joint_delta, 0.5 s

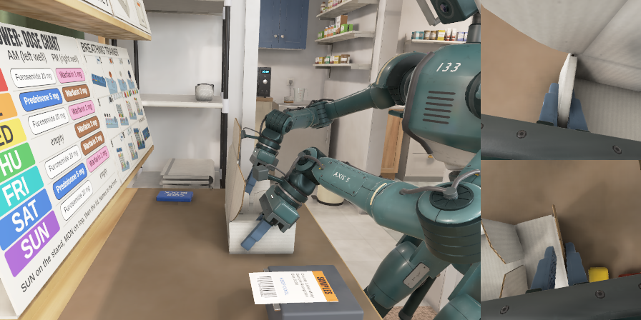R joints 54 51 -67 112 51 -73 59, 491 -197 53, 40 12 -91, 0 -99 -13, 15. L joints 56 32 -78 107 24 -80 74, 518 97 37, 62 1 -79, 0 -100 -1, 9. Torso joints 378. Base. Camera 596 795 387, -8 -97 -24, -100 7 3

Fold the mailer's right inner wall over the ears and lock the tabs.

R525454474490460426512485 L492498494488490513504491
